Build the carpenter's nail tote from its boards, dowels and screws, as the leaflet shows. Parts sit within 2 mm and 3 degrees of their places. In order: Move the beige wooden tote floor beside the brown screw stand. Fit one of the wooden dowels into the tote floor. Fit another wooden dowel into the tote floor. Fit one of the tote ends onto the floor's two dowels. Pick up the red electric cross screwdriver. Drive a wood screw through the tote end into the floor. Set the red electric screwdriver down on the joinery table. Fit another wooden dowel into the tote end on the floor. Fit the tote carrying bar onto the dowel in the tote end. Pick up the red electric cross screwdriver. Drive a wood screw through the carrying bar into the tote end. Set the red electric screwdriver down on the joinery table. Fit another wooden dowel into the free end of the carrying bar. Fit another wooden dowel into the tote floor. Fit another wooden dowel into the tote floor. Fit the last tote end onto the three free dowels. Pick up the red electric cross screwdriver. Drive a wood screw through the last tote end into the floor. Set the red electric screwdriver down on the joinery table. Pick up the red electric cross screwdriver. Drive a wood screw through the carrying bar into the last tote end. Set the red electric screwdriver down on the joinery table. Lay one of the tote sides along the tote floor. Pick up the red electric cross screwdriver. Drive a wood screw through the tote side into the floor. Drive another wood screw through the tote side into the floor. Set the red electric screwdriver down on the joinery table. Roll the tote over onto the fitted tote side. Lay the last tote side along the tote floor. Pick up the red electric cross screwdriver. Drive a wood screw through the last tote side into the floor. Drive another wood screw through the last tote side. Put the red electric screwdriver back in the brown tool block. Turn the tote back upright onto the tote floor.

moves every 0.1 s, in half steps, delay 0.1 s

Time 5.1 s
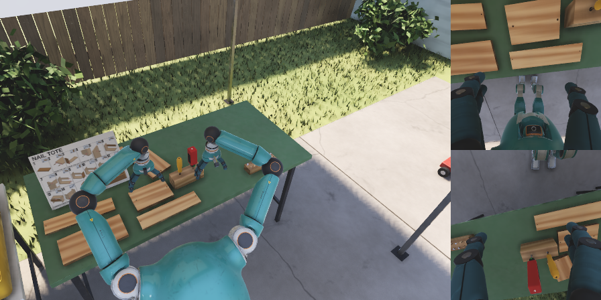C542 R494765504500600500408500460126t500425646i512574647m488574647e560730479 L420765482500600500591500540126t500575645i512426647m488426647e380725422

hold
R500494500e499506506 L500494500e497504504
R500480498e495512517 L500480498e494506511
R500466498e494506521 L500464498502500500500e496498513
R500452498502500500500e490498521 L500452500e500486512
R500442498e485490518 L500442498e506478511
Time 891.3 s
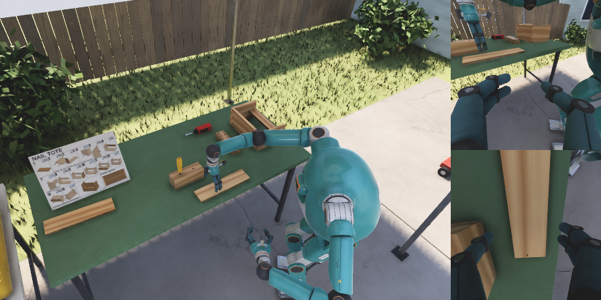C542 R495815531500600500556499417108t500437645i512562647m488562647e557767572 L553813453499525597600504500050t500534645i512467646m488467646e618783361

R513538494
R513548496
R507544497
R502542498
R500538500
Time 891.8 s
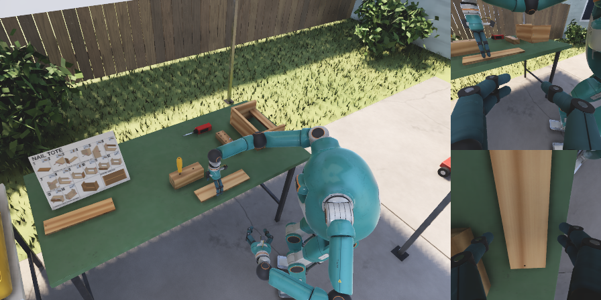C542 R497825530500600499556500417108t500437645i512562647m488562647e559774573 L553813453499525597600504500050t500534645i512467646m488467646e618783361

R500522500
hold
hold
Rt500506500i500496500m500497499
Rt500514500i500488500m500489499
Ri500488500m500489500
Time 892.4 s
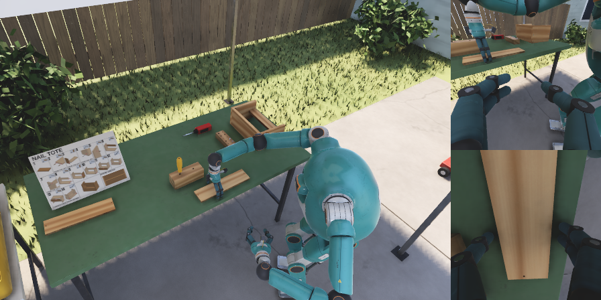C542 R497829530500600499556500417103t500440645i512560647m488560647e559775573 L553813453499525597600504500050t500534645i512467646m488467646e618783361

Ri500488500m500488500
Rt500499500i500488500m500487500
Rt500497501i500497500m500496500
Rt500510501i500492500m500492500
Rt500525500i500486500m500487500
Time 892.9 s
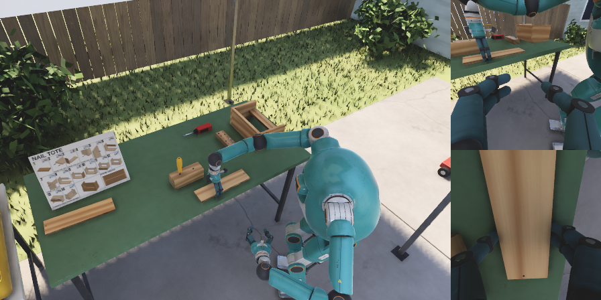C542 R497829530500600499556500417084t500446646i512547647m488546646e559775573 L553813453499525597600504500050t500534645i512467646m488467646e618783361

Rt500527498i500484499m500484499
Rt500529496i500476497m500476497
R500502500t500530495i500475497m500475497
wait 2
R500484500
R500466500
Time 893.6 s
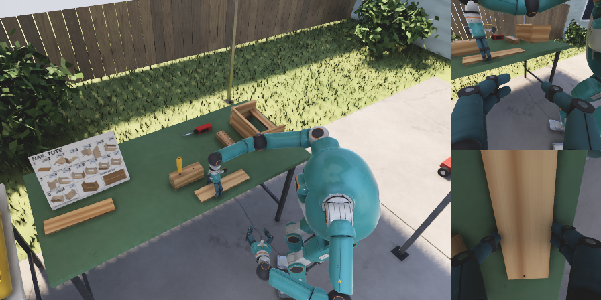C542 R498828530500600499556499417079t500451646i512546647m488547646e559775573 L553813453499525597600504500050t500534645i512467646m488467646e618783361

R498450500
R500446500
R500440500
R500436500e491462505
R500420500
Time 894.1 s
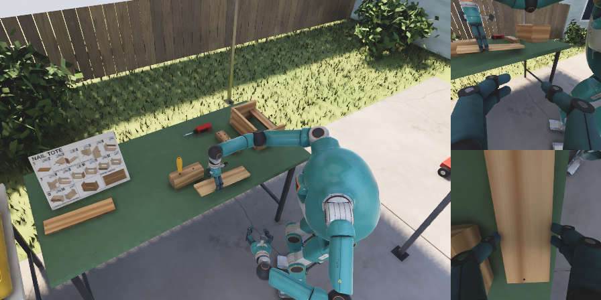C542 R497813530499600499556500417079t500450646i512546647m488546646e557767575 L553813453499525597600504500050t500534645i512467646m488467646e618783361

R500406500e487440502
R500402498e489422504
R500406500e491420503
R498426500e496436499
R500452500e498454498
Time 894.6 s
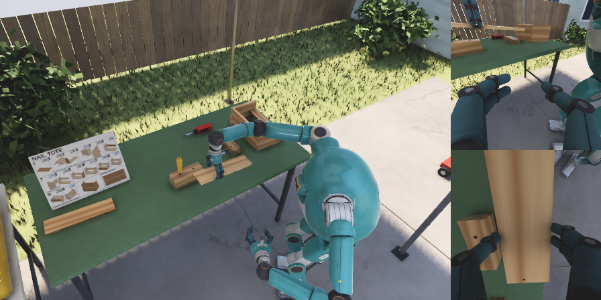C542 R498790530499600500556500417079t500450646i512546647m488546646e555750576 L553813453499525597600504500050t500534645i512467646m488467646e618783361

R500476500e500474498
R500490500
hold
hold
hold
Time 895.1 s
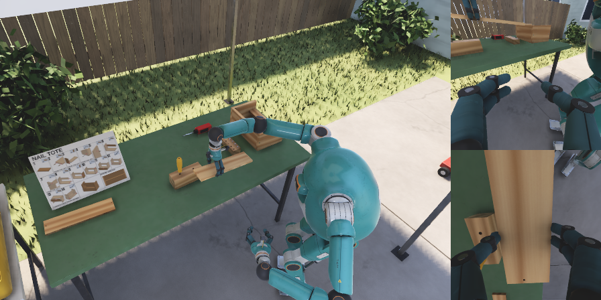C542 R498787530500600499556500417079t500450646i512546647m488546646e555746575 L553813453499525597600504500050t500534645i512467646m488467646e618783361

B499498496
B498494490
B496490483
B495486477
B494482470
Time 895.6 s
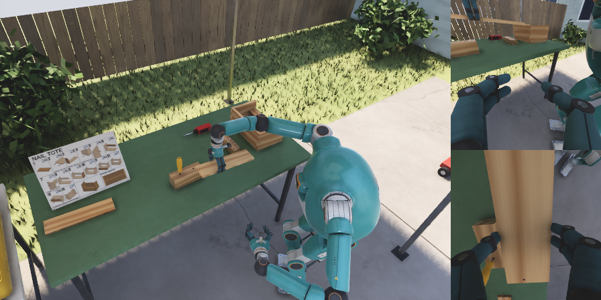C542 R501787540499600500552500414079t500450646i512546647m488546646e561746583 L553813461504525597600504495050t500534645i512467646m488467646e614783367

B492478464
B490475458
R502498502 B489473453
B488470449
B487468445
